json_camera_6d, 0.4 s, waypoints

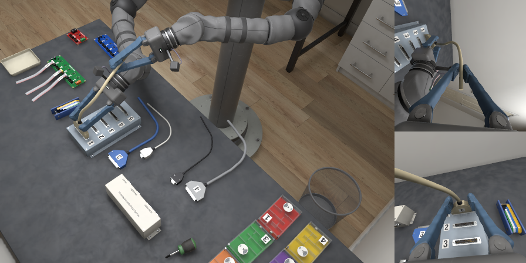R -375 -33 1186, -70 71 -6, -67 -62 40, 39. L -240 -191 1086, -90 44 2, -24 -46 -86, 5. Camera 1073, 8 -57 -82
{"right": {"position": [-0.375, -0.033, 1.186], "rotation": [-0.247, -0.326, -0.913, -0.669, -0.624, 0.404], "gripper": 0.039}, "left": {"position": [-0.240, -0.191, 1.086], "rotation": [0.369, 0.774, -0.514, -0.240, -0.455, -0.857], "gripper": 0.005}}

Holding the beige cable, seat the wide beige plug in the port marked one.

{"right": {"position": [-0.381, -0.008, 1.217], "rotation": [-0.267, -0.280, -0.922, -0.667, -0.638, 0.386], "gripper": 0.030}, "left": {"position": [-0.241, -0.189, 1.086], "rotation": [0.370, 0.774, -0.514, -0.240, -0.455, -0.857], "gripper": 0.000}}
